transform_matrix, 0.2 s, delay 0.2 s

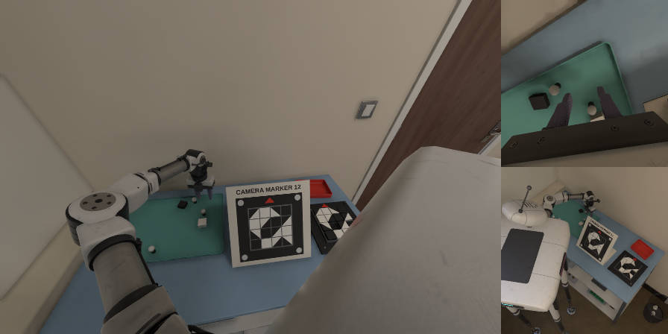R 804 -251 68, 1 -1 -100, -71 -70 0, 47. Base. Head -40 37. Camera 236 -57 664, 61 -52 -60, -65 -76 0
matrix: 0.701 -0.713 0.011 0.804 -0.713 -0.701 -0.013 -0.251 0.017 0.002 -1.000 0.068; gripper: 0.047
base: 0.000 0.000 0.000
head: -0.706 0.645

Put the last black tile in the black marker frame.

matrix: 0.653 -0.757 -0.002 0.866 -0.757 -0.653 0.002 -0.169 -0.002 0.000 -1.000 0.063
